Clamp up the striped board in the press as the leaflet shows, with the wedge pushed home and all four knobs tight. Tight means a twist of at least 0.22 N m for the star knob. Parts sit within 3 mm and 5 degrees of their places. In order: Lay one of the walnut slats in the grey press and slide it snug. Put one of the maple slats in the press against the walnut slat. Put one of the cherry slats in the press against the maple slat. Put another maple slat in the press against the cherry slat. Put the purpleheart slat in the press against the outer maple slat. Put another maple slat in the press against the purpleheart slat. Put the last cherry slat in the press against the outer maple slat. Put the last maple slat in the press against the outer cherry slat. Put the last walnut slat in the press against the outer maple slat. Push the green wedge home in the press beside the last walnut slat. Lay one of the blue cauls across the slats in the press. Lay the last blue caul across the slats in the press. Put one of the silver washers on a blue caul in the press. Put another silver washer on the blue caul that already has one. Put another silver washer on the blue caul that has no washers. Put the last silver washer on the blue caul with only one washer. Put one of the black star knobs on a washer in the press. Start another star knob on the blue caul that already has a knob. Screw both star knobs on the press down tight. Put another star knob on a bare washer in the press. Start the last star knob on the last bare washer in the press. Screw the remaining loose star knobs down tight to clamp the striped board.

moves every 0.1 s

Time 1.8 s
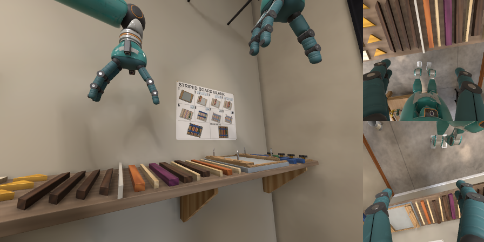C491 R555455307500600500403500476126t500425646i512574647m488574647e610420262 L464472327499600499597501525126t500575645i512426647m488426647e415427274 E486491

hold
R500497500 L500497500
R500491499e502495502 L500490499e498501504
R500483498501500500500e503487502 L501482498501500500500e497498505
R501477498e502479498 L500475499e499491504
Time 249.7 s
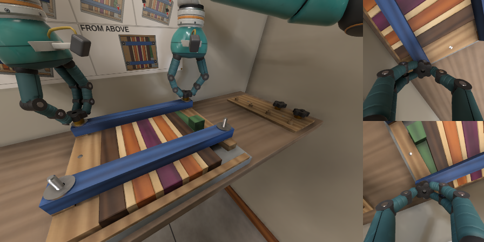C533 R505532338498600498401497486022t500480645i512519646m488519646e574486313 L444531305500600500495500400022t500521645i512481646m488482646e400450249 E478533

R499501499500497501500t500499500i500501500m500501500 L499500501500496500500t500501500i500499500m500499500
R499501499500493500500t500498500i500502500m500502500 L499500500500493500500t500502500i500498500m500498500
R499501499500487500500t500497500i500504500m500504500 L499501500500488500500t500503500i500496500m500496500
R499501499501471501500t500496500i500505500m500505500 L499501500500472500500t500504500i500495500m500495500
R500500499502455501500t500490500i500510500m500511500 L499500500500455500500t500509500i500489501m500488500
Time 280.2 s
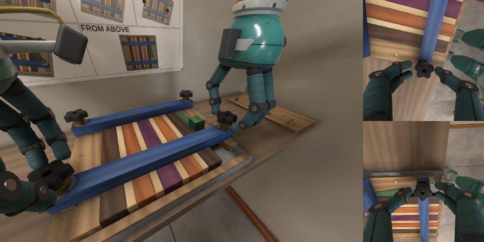C533 R524531303497600499557501418046t500468645i512530647m488531646e599482306 L463531271500600500568500427046t500532645i512469646m488469646e400440245 E478533

R500499501502448501500 L500500500500448499500e502495500
R500500500502447501500 L500501500500447499500
R500500500502448500500 L500500500500448500500
R500500500502448500500 L500499500500448500500
R500500500502448500500 L500500500499449500500e503495500
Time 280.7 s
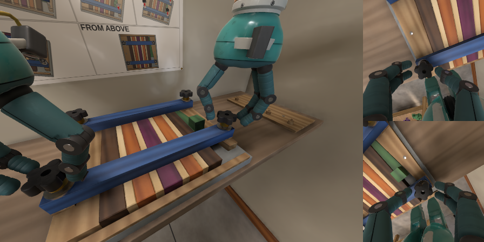C533 R524531303497600499600503501045t500468645i512530647m488531646e599480306 L463530271500600500599500515046t500532645i512469646m488469646e401438245 E478533

R500500500502448500500 L500500500499448499500
R500500500502448500500 L500499500500448499500
R500501500501448500500 L500501499500448500500e502496501
R500499500502448501500 L500500500499448500500
R501500500502449501500 L500500500499449500500
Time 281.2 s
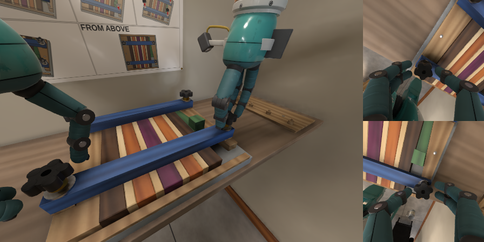C533 R524531303497600499555502583045t500468645i512530647m488531646e600478306 L463530271500600500543500590046t500532645i512469646m488469646e402436246 E478533

R500500500502449500500 L500499501500449500500e503494500
R500500500502448500500 L500500500500448500500
R500500500502448500500 L500500500500448499500
R500500500502448500500 L500500500500448499500e503495500
R500500500501448500500e500494500 L500500500500448500500
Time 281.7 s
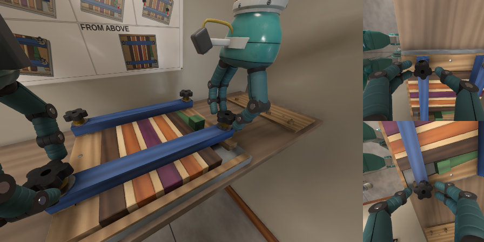C533 R524531303497600499462499593045t500468645i512530647m488531646e600477307 L463530271500600500450500587046t500532645i512469646m488469646e404434245 E478533

R500500500501452500500 L500500500499452500500
R500499500501469501500 L500500500499469500500
hold
L500500500
hold
Rt500504500i500496500m500496500 Lt500497500i500503500m500504500
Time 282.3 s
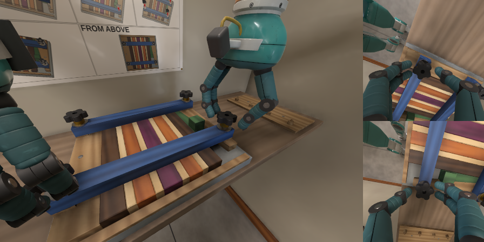C533 R524531303497600499431499573045t500468645i512530647m488531646e600476306 L463531271500600500422500563046t500532645i512469646m488469646e405433246 E478533

R500500501500501500500t500511500i500489500m500489500 L500500500501501500500t500489500i500511500m500511500
R500500501500503500500t500506500i500496500m500496500 L500500500501503500500i500511500m500511500
R500500500500504500500t500509498i500493499m500493499 L500500500500504500500t500497500i500502500m500502500
R500500500500506500500t500502500i500497500m500497500 L500500500500506500500t500489496i500509497m500509497
R500500500500510499500t500503500i500499500m500496500 L500500500500511500500t500479491i500516494m500517494
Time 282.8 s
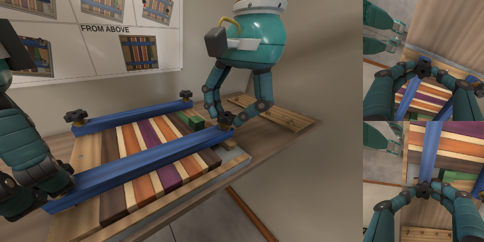C533 R524531303497600499435499576028t500478645i512523646m488523646e600476306 L463531271500600500425500566029t500523645i512477646m488477647e405433246 E478533

R500500500499518499500t500503499i500496499 L500500500500518500500t500485494i500511496m500513495
R500500500499533500500t500516494i500487496m500489496 L500499500500532500500t500487496i500508498m500512497
R500500500499547500500t500525489i500479493m500482493 L500499500500547500500t500485495i500510498m500512497e498503500
R500500500498554500500t500518493i500485495m500489496 L500500500500554501500t500483493i500512496m500514496
R500500501498556500500t500520492i500484495m500487496 L499500499501555501500t500481492i500513495m500515495
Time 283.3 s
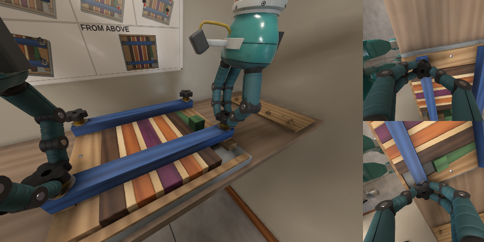C533 R524531303497600499497501600021t500480644i512519646m488518645e600477307 L463530271500600500484500599021t500519644i512482645m488481646e404435246 E478533

R501500501498556500500 L499500499501555500500t500479491i500515495m500517494e497502498
R501500501498555499500 L499500499500555501500i500515495
R501500500498555499500t500519493i500488496m500489497 L498500499500555501500t500480492i500514495m500515495
R501500500498556500500t500517493i500490496m500491497 L498500500500556501500t500482493i500512496m500513496
R501500500498556500500t500516494i500491497m500493498 L498500500500555501500t500483494i500511497m500511497e497503499
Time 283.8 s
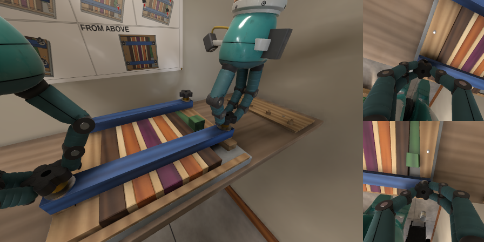C533 R523531303497600500578503562021t500479645i512518646m488517645e599479306 L464530271500600500569500572021t500520644i512483645m488482646e402437246 E478533

R501500500497556500500t500515495i500492498m500494498 L498500500501556501500t500484494i500509497m500510497
R501500500497556500500t500514495i500493498m500495498 L498500500501555500500t500485495i500508497m500509497
R501500500497556499500t500513495i500494498 L498500500500555500500t500487495i500507497m500507497e497503499
R501500500498556499500m500496499 L498500501500555501500t500488496i500506498m500506498
R501500500498556499500t500512496i500495499e501500500 L498500501501556501500t500489496i500505498m500505498
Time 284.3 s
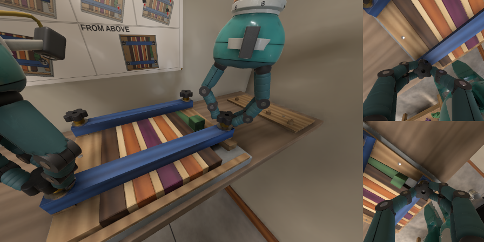C533 R523531303497600499589502454022t500479645i512518646m488517645e599481306 L464530271501600500595499468021t500521645i512483645m488482646e401439246 E478533

R501500500498555500500m500496499 L498500501501555501500
R502500500498555500500 L498500501501555501500e499501499
R502500500498556500500 L498500501501555501500
R501500499497556499500t500511496 L498500501501555501500
R501500499497555499500t500510496i500495498m500496498 L498500501500555501500e498502500
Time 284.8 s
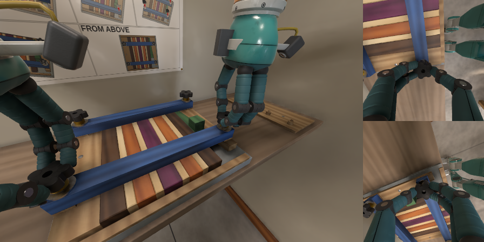C533 R523531303497600499505500400022t500479645i512519646m488518646e599483306 L463531270500600500521500402022t500521645i512482646m488482646e400441245 E478533

R501500499498555500500t500509497m500497499 L498500502500555500500t500488496i500506498m500506498
R501500499498556500500 L498500502501555500500
R501500499497555500500t500510496i500494498m500495498 L499499502501555500500t500487496i500507498m500507498e499501499
R501500499497555500500t500511496i500493498m500494498 L499499502501555501500
R500500499498551500500 L499500502501551501500t500489496
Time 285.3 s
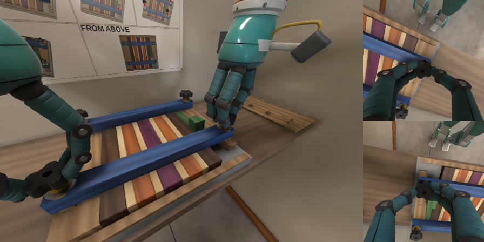C533 R524531303497600499417497444022t500480644i512520646m488519646e599485305 L463531270500600499427500431021t500520645i512482646m488481646e399442245 E478533

R500499499499533500500t500511496i500491498m500492498 L500500502501533500500t500490496m500507498
R500499499499512500500t500509497i500493498m500494498 Lt500491497i500506498m500506498
Rt500510496i500492497m500493497 L500499501501502500500m500505498
Lt500492497
hold
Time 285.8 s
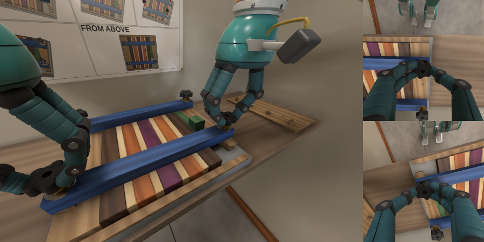C533 R524531303497600499405497470021t500481644i512520646m488519646e599486305 L463531270500600500410500456022t500520645i512482646m488481646e399443245 E478533

Rt500508497i500494498m500495498 Lt500494498i500504499m500504499
R499499499500498500500t500502500i500498500m500498500 L500500501500498500500t500498500i500501500m500501500
R499499499500496500500t500499500i500501500m500501500 L500501501500496500500t500501500i500499500m500499500
R499499499500493500500t500498500i500502500m500502500 L500501501500493500500t500502500i500498500m500498500e501498501
R499500499500488500500t500497500i500503500m500504500 L500501501500487499500t500503500i500496500m500497500
R500500499501472500500t500496500i500505500m500505500 L500500501500471499500t500504500i500495500m500495500
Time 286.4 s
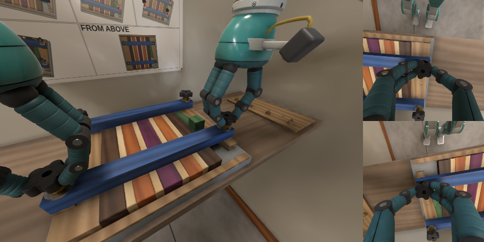C533 R524531303497600499408497460027t500477645i512522646m488521646e598486306 L463531270500600500415500447027t500523645i512480646m488479646e399443245 E478533

R500500500502456501500t500491500i500509500m500510500 L499500501500456500500t500510500i500489500m500490500e501496500
R500500500502449501500t500490500i500507500m500510500 L499500500500449500500t500508500i500489500
R500500500502448500500t500491500m500508500 L500500500500448500500i500490500m500495500
R500500500502448500500t500498500m500502500 L500500500500448499500i500497500e502497500
R500500500502448500500 L500500500499448499500i500501500
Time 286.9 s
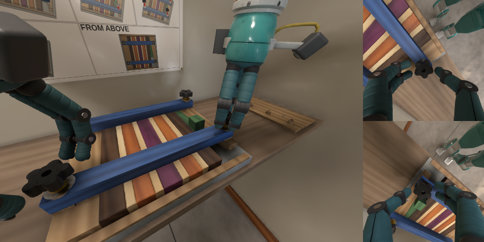C533 R524531303497600499474498404047t500466645i512530647m488532646e599484306 L463531271500600500489500401046t500532645i512467646m488470646e400441245 E478533

R500500500502448500500 L500500500499448499500
R500500500502448500500 L500500500500448500500e502497500
R500500501502447500500 L500500500500448500500
R500499501502448500500 L501500500500448500500
R500500500502448500500 L500501500499448499500e502496501
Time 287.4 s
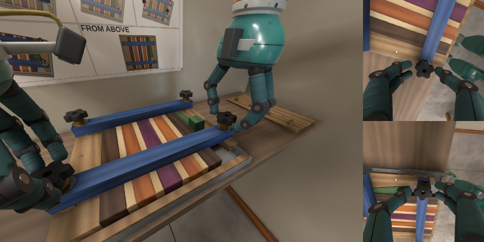C533 R524531303497600499565501424046t500468645i512530647m488531646e599482306 L463531271500600500576500435046t500532645i512469646m488470646e400441245 E478533

R500500500502448501500e502493501 L500499500500448499500
R500500500502447501500 L500499500500447500500
R500499500502448500500 L500499500500448500500
R500500499502448500500 L500501500499448500500
R500500500502448500500 L500500500499448500500e502497500
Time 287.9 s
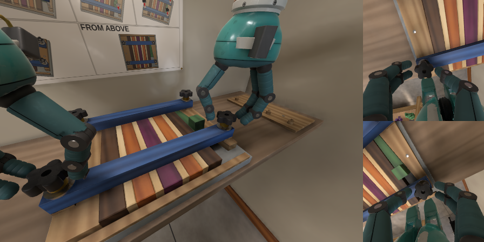C533 R523531303497600499599503511046t500468645i512530647m488531646e599479306 L463530271500600500597500525046t500532645i512469646m488470646e401438246 E478533

R500500500502447500500 L500500500500448500500
R500500500502447500500 L500500500500448499500e502495499
R500501500501447500500 L500501499500448499500
R500500500502447500500 L500499500500447500500
R500499500502448501500 L500499501500448500500e503495500
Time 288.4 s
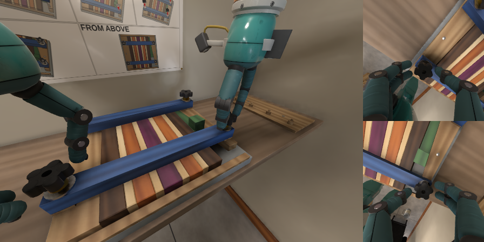C533 R524531303497600499555502583046t500468645i512530647m488531646e599478307 L463531270500600500543500590046t500532645i512469646m488470646e402436245 E478533

R500500500502448500500 L500500500499448499500
R500500500502449500500 L500500500499448499500
R500500500502448500500 L500501500499448500500e503495501
R500500500502447500500 L500500500500448500500
R500500500501451500500 L500500500500451500500
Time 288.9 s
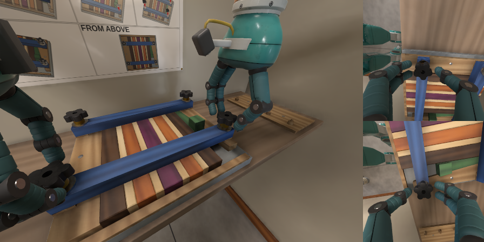C533 R524531303497600500453499588046t500468645i512530647m488531646e600477306 L463531271500600500442500581046t500532645i512469646m488470646e404434246 E478533

R500500500501470500500 L500500500500470500500
R500500500500489500500 L500500500500489500500
hold
hold
R500500500500502500500t500503500i500496500m500497500 L500500500500502500500t500496500i500503500m500504500
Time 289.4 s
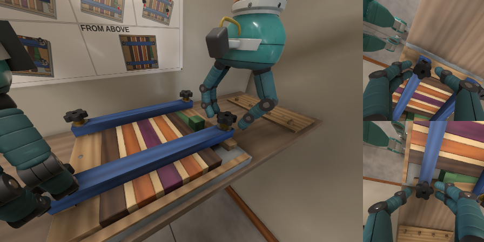C533 R524531303497600499431499572046t500468645i512530647m488531646e600476307 L463531271500600500422500562046t500532645i512469646m488470646e404434246 E478533

R500500500500503500500t500511500i500489500m500489500 L500500500500503500500t500489500i500511500m500511500
R500500500500504500500t500511500m500489500 L500500500500504500500t500489500i500511500
R500500500500506500500t500503500i500497500m500497500 L500500500500506500500t500497500i500502500m500503500
R500500500500510500500t500513495i500489496m500490497 L500500500500511500500t500490496i500507498m500509497
R500500500500517500500t500519492i500484494m500486495 L500500500500518500500t500484493i500510496m500514495e500499500
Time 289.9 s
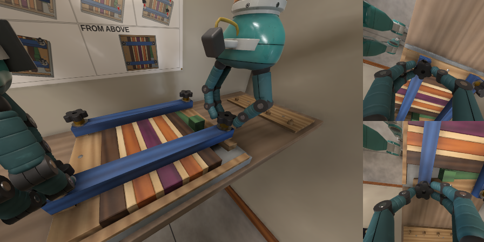C533 R524531303497600499439499579026t500478645i512522646m488521646e600476307 L463531271500600500429500571028t500522645i512478646m488477647e403435246 E478533

R500500500499533500500t500513496i500489497m500491498 L500500500500533500500t500483493i500511496m500514495
R500499501498548500500t500512496i500490497m500493498 L500499500500547500500t500488495i500506498m500512496
R500499501498554500500t500514495i500489497m500491497 L500499500500554501500t500485494i500508497m500513495e498503500
R500499500498556500500t500516494i500488496m500490497 L499499499501556501500t500483493i500510497m500514495
R501499500498556500500t500518492i500487495m500489496 L499499499501555501500t500480491i500512496m500516494e498502499
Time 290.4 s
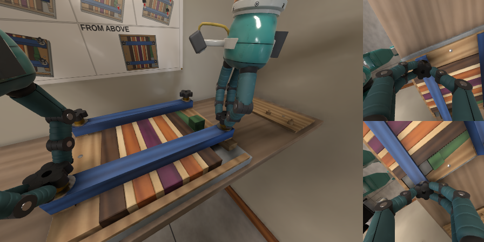C533 R523531303497600499518501598021t500480644i512518646m488518645e600478306 L463531271500600500505500600022t500520644i512482644m488480645e403436246 E478533

R501499500498556499500t500521491i500484494m500486495 L499499499500555500500t500478490i500514495m500518494
R501499500498556499500i500485495e500499500 L499499499500556501500i500513495m500516494e498502499
R501499500498556500500t500520492m500488496 L498499499501556501500t500475489i500516495m500518494
R501499500498555500500t500519492i500488496m500489496 L498499499501556501500t500476490i500515495m500516495
R501499500497555500500t500518493i500489497m500490497 L498499500500555501500t500477490i500514495m500515495e497502499
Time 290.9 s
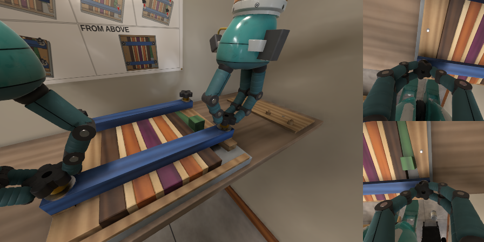C533 R523531303497600500593503535020t500479644i512517645m488517645e599479306 L464531271500600500588500547020t500520644i512483645m488483645e401439246 E478533

R501499500497556500500t500517494i500490497m500491497 L498499500500556501500t500479491i500512496m500513496
R501499500498556499500t500516494 L498499500500556500500t500481492i500511496m500511496e498501499
R501499500498556499500t500516494i500491497m500492497 L498499500501556500500t500482493i500510497m500510497
R501499500498556500500t500515495i500492498m500493498 L498499500501555501500t500483494i500509497m500509497
R501499499498556500500t500514495i500493498 L498499500501556501500t500484494e498502499
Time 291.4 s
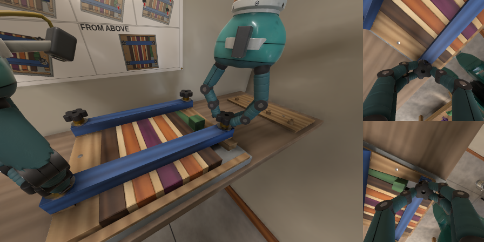C533 R523531303497600499577502437021t500479645i512517646m488517645e599481306 L464531270500600500585500448021t500520644i512483645m488483646e401440246 E478533

R501500499498555500500m500494498 L498499501500555501500t500485494i500508497m500508497
R501500499497555500500t500513495i500494498 L498499501500555500500t500486495i500507498m500507498
R501500499497555500500t500512496m500495498 L498499501501555500500e498502498
R501500499498555499500t500511496i500495499 L498499501501555500500t500487495m500506498
R501499499498556499500 L498499501501555501500i500506497
